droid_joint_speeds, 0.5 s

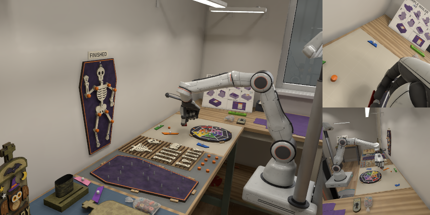R joints -7 19 91 -63 85 76, 656 -56 57, 2 1 -100, 17 -99 -1, 0, tips 25 52 154, 26 81 156, 9 64 89, -14 61 79, -31 59 72. Torso joints 306. Base. Camera -105 1407 641, 52 -81 -28, -83 -56 5

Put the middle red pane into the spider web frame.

[0.30, 0.16, -0.21, -0.14, 0.83, 0.40, 1.00, 0.000, 0.000, 0.000, 0.000, 0.000, 0.000, 0.000, 0.000, 0.000, 0.000, 0.000, 0.000, 0.000, 0.000, 0.000, 0.000, 0.000, 0.000, 0.000]
